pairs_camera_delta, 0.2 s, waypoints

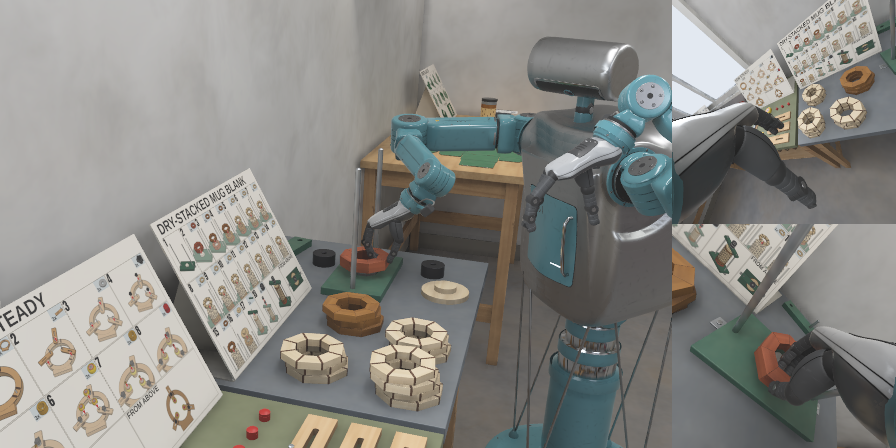R 106 76 1666, -4 95 32, -96 -12 25, 18, tips 15 30 124, 20 63 125, 4 63 125. L 363 -7 1165, -4 95 31, 97 -5 25, 96, tips 15 12 123, 21 -106 124, 4 -106 125. Base. Camera 652, 4 -95 -31

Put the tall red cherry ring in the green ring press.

R: position x=-1 y=+6 z=+3 rotation rx=+0.0 ry=-0.5 rz=-0.1 grip=-15 thumb thumb_x=+2 thumb_y=+23 thumb_z=-8 index index_x=+0 index_y=-17 index_z=-6 middle middle_x=+1 middle_y=-9 middle_z=-4 | base forward=+0 left=+0 turn_left=+0.0
